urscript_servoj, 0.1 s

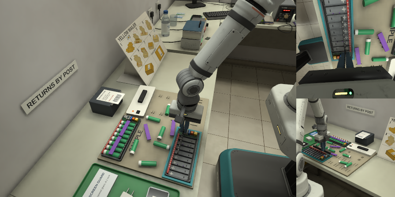R joints -22 34 113 0 33 -62, 516 179 825, 0 0 -100, 99 -11 0, 4. Torso joints 456. Base. Camera 515 664 1408, 20 -72 -66, -97 -23 -5
servoj([-0.3759, 0.5955, 1.9652, -0.0074, 0.5813, -1.0791])
rq_move(246)
set_torso([0.456])
set_base([0.000, 0.000, 0.0000])

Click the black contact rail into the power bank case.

servoj([-0.4836, 0.5803, 1.9986, 0.0034, 0.5642, -0.9810])
rq_move(255)
